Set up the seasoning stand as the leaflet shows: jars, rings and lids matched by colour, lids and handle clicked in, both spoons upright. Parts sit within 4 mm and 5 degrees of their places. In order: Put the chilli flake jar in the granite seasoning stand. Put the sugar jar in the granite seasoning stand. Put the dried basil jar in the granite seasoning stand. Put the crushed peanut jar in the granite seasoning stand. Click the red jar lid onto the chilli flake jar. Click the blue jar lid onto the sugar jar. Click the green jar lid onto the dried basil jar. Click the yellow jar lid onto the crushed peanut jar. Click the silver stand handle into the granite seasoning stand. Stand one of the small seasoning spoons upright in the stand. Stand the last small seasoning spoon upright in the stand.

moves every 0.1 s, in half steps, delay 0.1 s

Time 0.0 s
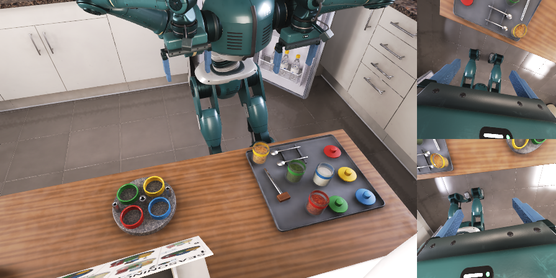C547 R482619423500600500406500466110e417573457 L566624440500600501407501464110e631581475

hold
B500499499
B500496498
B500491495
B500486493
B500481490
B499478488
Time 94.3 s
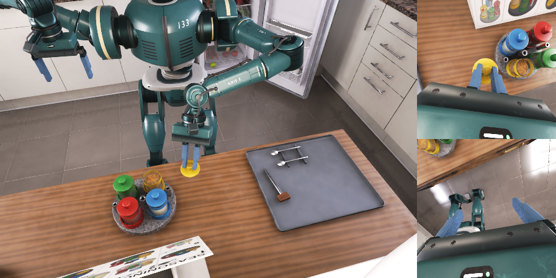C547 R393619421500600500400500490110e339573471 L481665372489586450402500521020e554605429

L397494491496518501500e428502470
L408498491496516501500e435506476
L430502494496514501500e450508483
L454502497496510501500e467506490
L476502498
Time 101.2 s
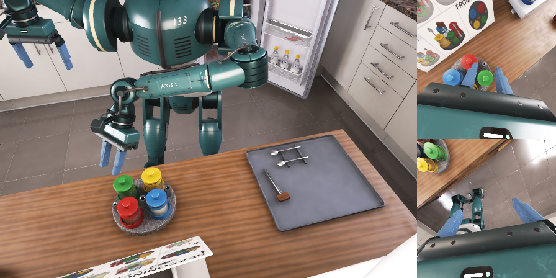C547 R384608419500600500401500512110e340562479 L431646356469584455418500558038e523591391

hold
hold
hold
hold
hold
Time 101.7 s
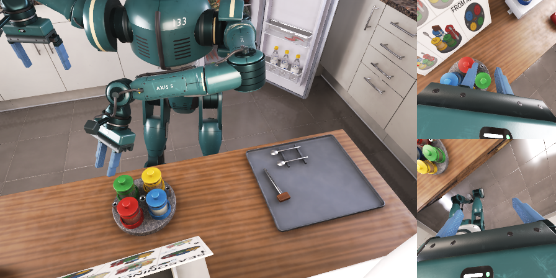C547 R383608419500600500401500513110e341562480 L429646356468584456419501559038e521591387

hold
L520506502507496502516
L544514504514494504500
L570522506521490506500
L587526506525486506500
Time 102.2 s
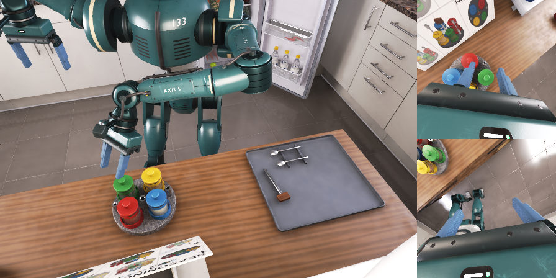C547 R383608419500600500401500514110e341562480 L435648356468586460418495556053e525592387

L597530507530484507500e590520516
L604532507532484506500e590518522
L604534509531482504500e590520528
L603534509530482502500e578520530
L604532509532482502500
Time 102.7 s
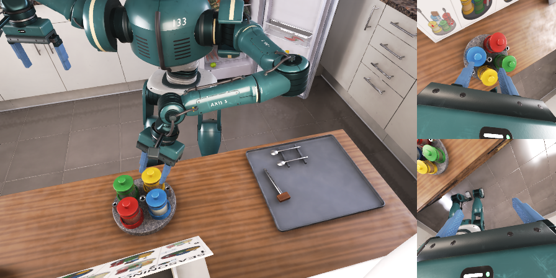C547 R383608419500600500401500514110e341562480 L462656358468592479411478539054e548598391

L604532509532482500500
L606532508532482500500
L606532508533482497500
L604532509533482497500
L604532509530480496500e541506533
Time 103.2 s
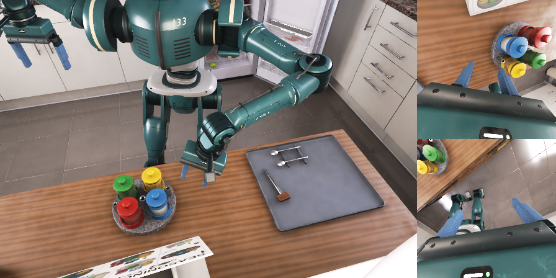C547 R383608419500600500401500514110e341561480 L490664360469595502406469516054e566603401

L605532511530480494500
L604528509531482492500
L604530509531482492500
L604530509531482492500
L607532510530482490500
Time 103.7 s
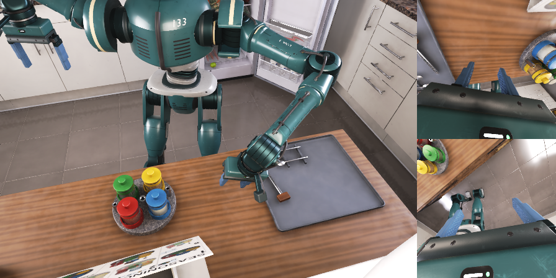C547 R383608419500600500401500514110e341562480 L517672362472593523404473491054e575606408

L605530511530484488500e503506503
L605532511532484487500e494506496
L602530507529484486500
L596532509527484486500
L584532509525488485500
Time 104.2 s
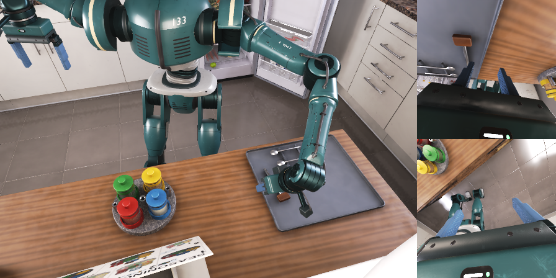C547 R383608419500600500401500513110e341561480 L545680365476586544405489471054e575609409

L563526506519490487500
L541520503512494492500
L520512502
L504504501501500497500
hold
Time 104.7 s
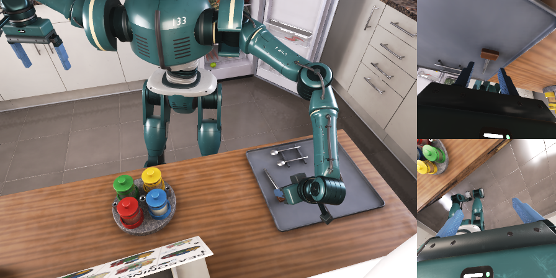C547 R383608419500600500401500514110e341561480 L557685366479582553407499464054e571613406

hold
hold
L499520498
L501536496500498500500
L499540498
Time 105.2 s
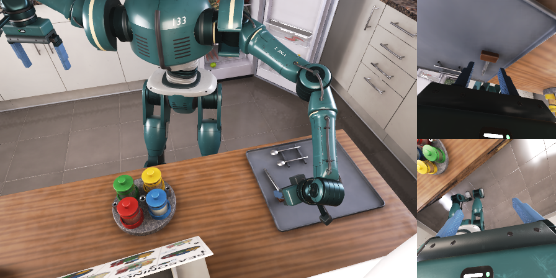C547 R383608419500600500401500514110e341561480 L557688366479582553407500464054e570614406

L499534498
L500520500
hold
L500500500
L500500500498500501460
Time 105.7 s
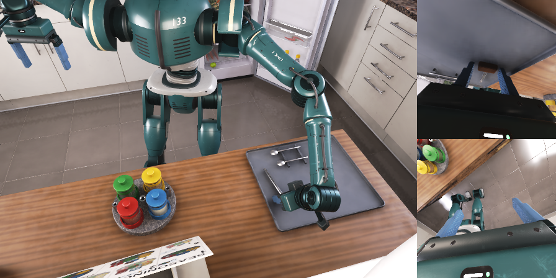C547 R383608419500600500401500514110e341561480 L557694365479582553407500463054e567618404

L500500500500500500460
L500500500500500500460
L500500500500500500460
L500500500500500500490
L500500500500500500490
L500500500500500500490
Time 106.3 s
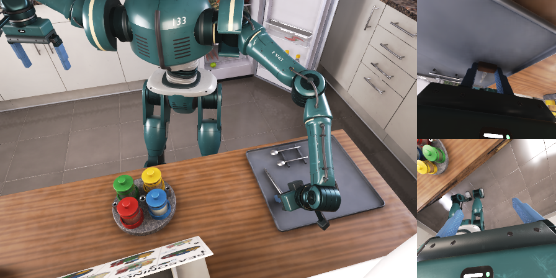C547 R383608419500600500401500514110e341561480 L557694365479582553407500463039e567618404

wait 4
L500478500
L496454499497500499500e524470509
L475438496488500496500e537448521
L450436496478500493500
L426438494471500491500
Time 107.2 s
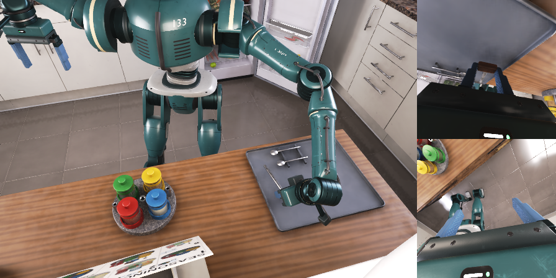C547 R383608419500600500401500514110e341562480 L555686365480584550407500463039e572612407

L413446492467500490500
L406450492464500489500
L403452493464500487500
L403452493464500487500
L402452491466502488500e483472482
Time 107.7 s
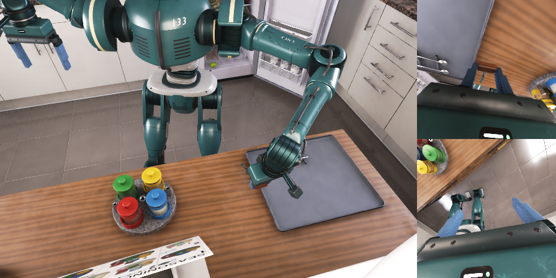C547 R383608419500600500401500514110e341561480 L533672364491597522407499463039e578603412

L402454491466502488500e474468473
L403454493466500488500e460470463
L403452493464500489500e450470458
L403452493464500487500
L403452493466500486500
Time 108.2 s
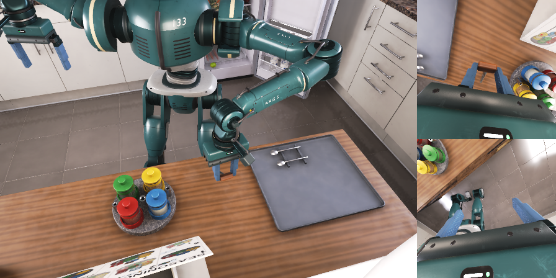C547 R383608419500600500401500514110e341561480 L507660362502599490407499464039e570595404

L403452493466502486500
L403450495464502487500e407458458
L403448495464500487500
L403450495466500486500
L401452494466500486500
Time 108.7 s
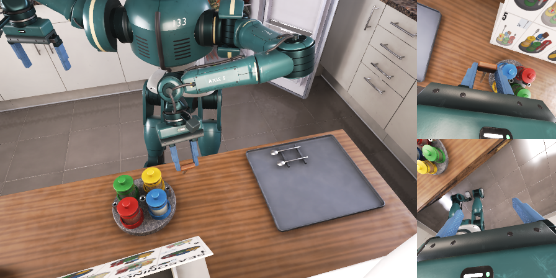C547 R383608419500600500401500514110e341562480 L481647360515589458406499465039e546585393

L401456494464502487500
L401462496464502487500e374474497
L401480496466500486500e368484505
L408502498468500488500e375504511
L438540498476502491500e412528507
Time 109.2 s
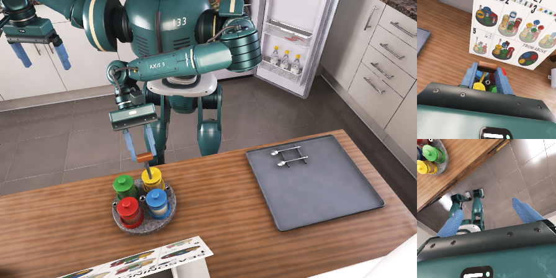C547 R383608419500600500401500514110e341561480 L455636359525569432406500466039e513579390

L472566499485502494500e448540501
L496564499e473538496
L500548500e486530496
L500526500e495516498
hold
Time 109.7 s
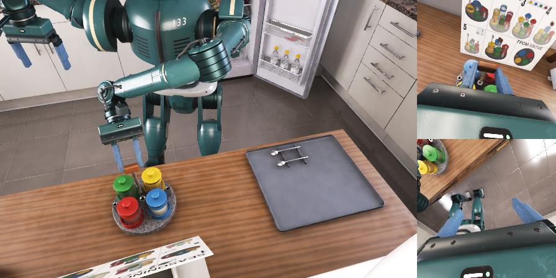C547 R383608419500600500401500514110e341561480 L447649358528559424406500466039e499587391

hold
hold
hold
L501514497499498498500
L502528495
L501534497497500499500
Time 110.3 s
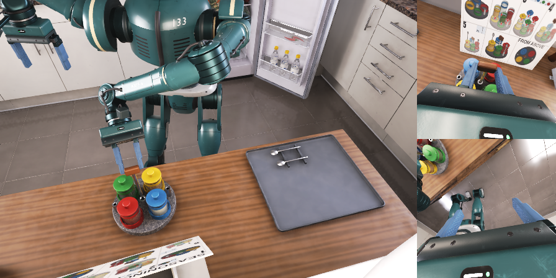C547 R383608419500600500401500514110e341561480 L447651358528559424406501466039e499588390

L502534499
L500530500500500500500
L500528500
L500526500
L500524500e494506502
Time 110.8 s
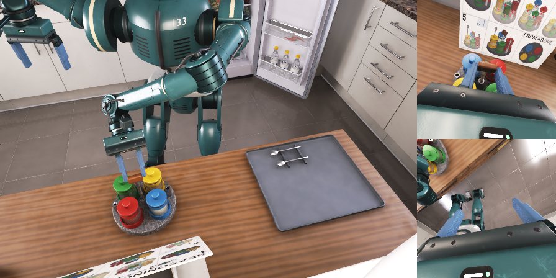C547 R383608419500600500401500514110e341561480 L447660358529558424406501465039e497594390

L500520500e494504502
L500528500
L502528499
hold
L502514499
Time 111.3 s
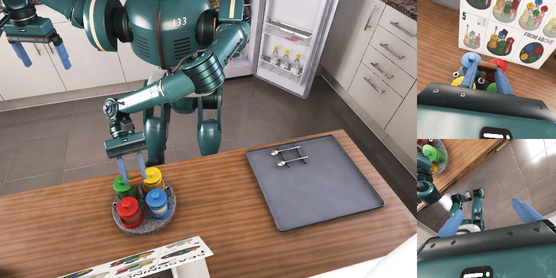C547 R383607419500600500401500514110e341562480 L447661358529555422406500465039e495595391

L502504499
L500496500
L501492502
L500490500
hold
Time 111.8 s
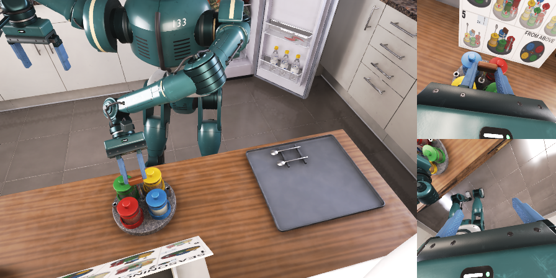C547 R383608419500600500401500514110e341562480 L447661358529558424406501465039e496595390

hold
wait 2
L500494500
L500496500497500499517
L500498500
L501504504
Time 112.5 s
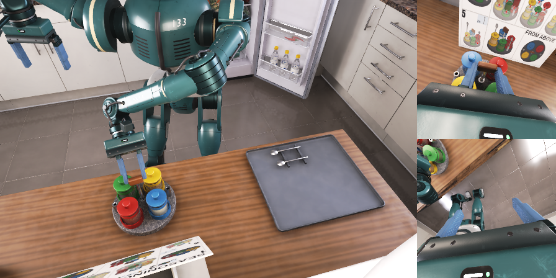C547 R383607419500600500401500514110e341562480 L447661357529558424406501465043e497594390

hold
hold
hold
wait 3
L499500503
hold
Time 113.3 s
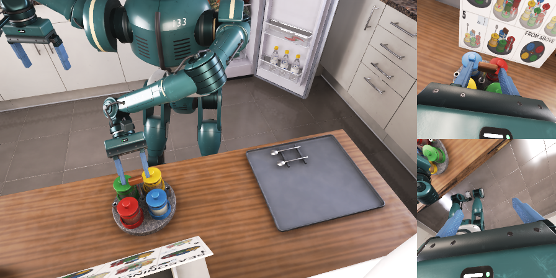C547 R383608419500600500401500514110e341562480 L447661358529558424406501465056e496595390

hold
hold
L500478500
L503456501502500499500
L519442506508502491500e523454500
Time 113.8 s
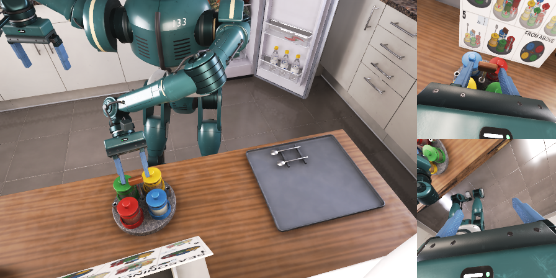C547 R383608419500600500401500514110e341562480 L447660358529558424406501465056e497594390

L540444512516506480478e538446500
L571468522526512470500e554456496
L595500531534516463500e568470494
L607522535539518459500
L608530537541518460500
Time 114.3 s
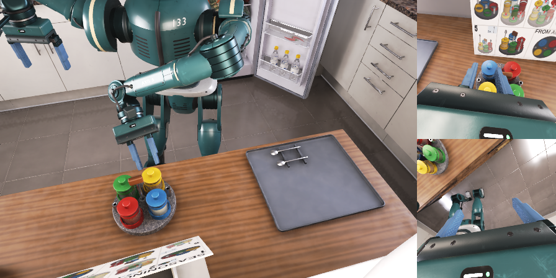C547 R383608419500600500401500514110e341562480 L461650363535564432406525476034e508583389

L606534538542518462500
L605536536543520464500
L605538536543520466500e567498505
L603538536545520470500e564500508
L604536538547522471500e569504510
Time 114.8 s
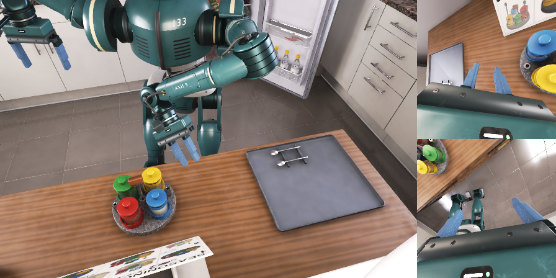C547 R383608419500600500401500514110e341562480 L489659372548573451419558509034e527582389

L603536536548522475500e570508514
L603536536549522477500e576506518
L603534536548524479500e574506523
L602534537549524481500e581520527
L602534537551524482500e589536533
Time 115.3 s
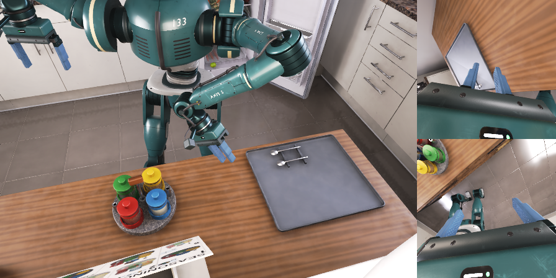C547 R383608419500600500401500514110e341562480 L516668382557578473440561551034e546583393

L602534537550524485500e590548541
L600534538551526489500e592546551
L600534538552526491500e586552559
L599534536551524493500e576544563
L594536533549522496500e563542561
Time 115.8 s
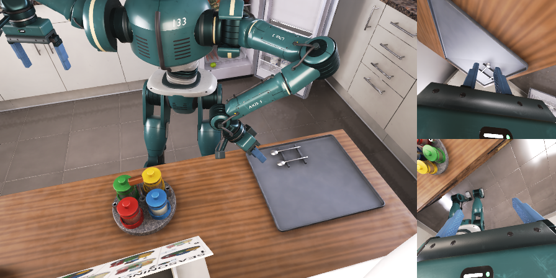C547 R383608419500600500401500514110e341562480 L543677392563578497462534586034e571595405

L580534530544520498500e550540553
L558528522534516499500e531532540
L539520514523510499500e516520522
L520512508513506500500e504506507
Le500498500
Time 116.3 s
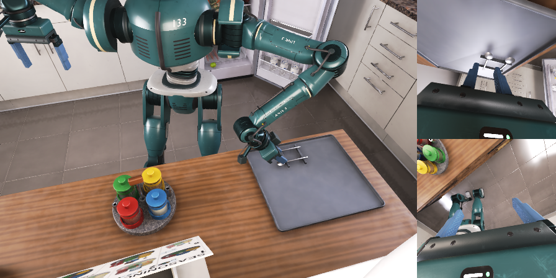C547 R383608419500600500401500514110e341562480 L562685399565575514476502597034e583604417

hold
hold
hold
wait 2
L501516497500498500500
L501532497500496500500
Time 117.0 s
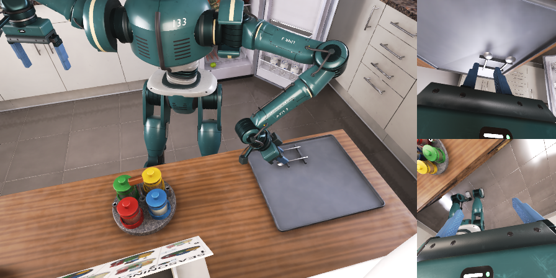C547 R383608419500600500401500514110e341562480 L562686399565574515478500597034e583603417

L502536499
L500528500498498501500e494520496
L501516502e501512502
L501506502e501506502
hold
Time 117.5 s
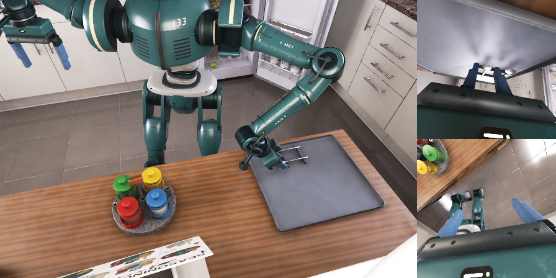C547 R383608419500600500401500514110e341561480 L563693399565574516475500597034e581607415

L500500500500500500466
hold
L500500500
hold
hold
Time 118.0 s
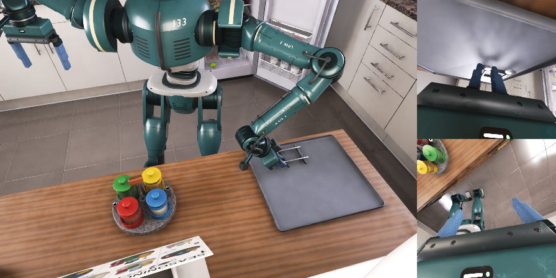C547 R383608419500600500401500514110e341562480 L563693399565574516475501597020e581607416

hold
hold
hold
L499476498
L497454497
L478440493489494499500
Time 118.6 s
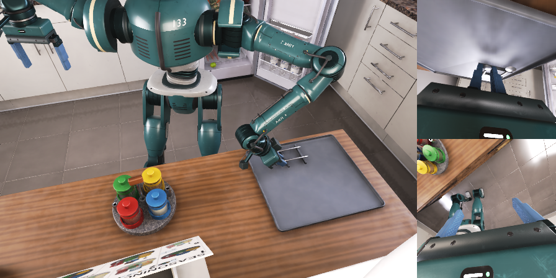C547 R383608419500600500401500514110e341562480 L563690399565575516475501597018e582607416

L457440485478488499500
L437444477470484498500
L427450472468482498500
L420454470466482501500
L418458469466482501500e453482449
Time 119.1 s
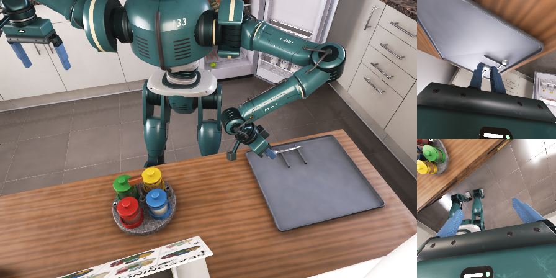C547 R383608419500600500401500514110e341562480 L548675393564577506464523590018e579603413

L418460469467482503500e439472445
L418458469467480503500e438460447
L418458469466480505500e433452453
L418460469466480505500e426444458
L416460470467482507500e422450463
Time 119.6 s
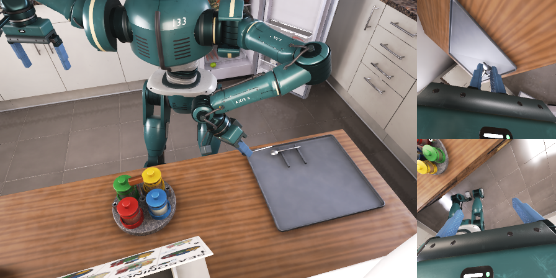C547 R383608419500600500401500514110e341561480 L526664385562578492449547572018e563595399

L416460472467482507500e423448472
L416460470467480509500e423448478
L418460469467480509500e428462482
L418458469468482511500e427460489
L418460471468482511500e427456496
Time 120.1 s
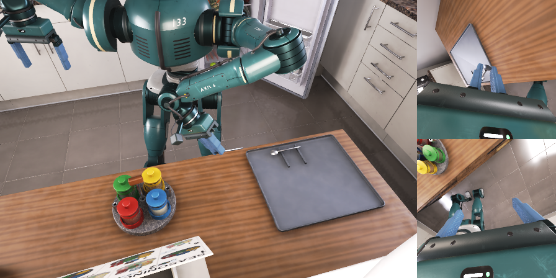C547 R383608419500600500401500514110e341561480 L504653378559578479434561544018e542582392

L418460469468482513500e428464499
L416458470469482515500e434476499
L416458470469482515500e437484501
L418460471469482515500e431472509
L416460470469482515500e426464517
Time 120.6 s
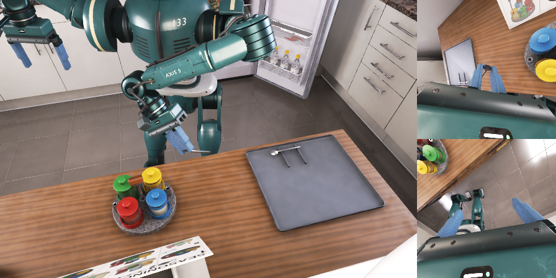C547 R383608419500600500401500514110e341561480 L482642370554577466422561514018e523574392

L418458469470484517500e432472517
L418458469470484519500e437486513
L416458470470484519500e437492513
L416462470470484519500e436498516
L414466470471484520500e434502518
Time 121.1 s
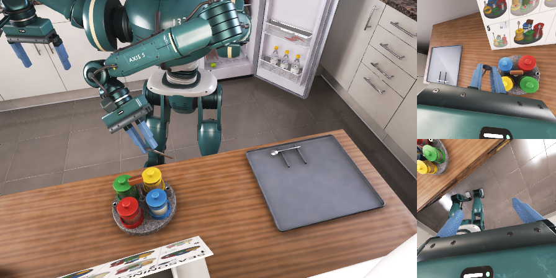C547 R383608419500600500401500514110e341561480 L459631362549574453413547485018e505568396

L411472469472484522500
L413480468472484522500
L413502468472484522500
L418524471472486524500
L437552477472486524500
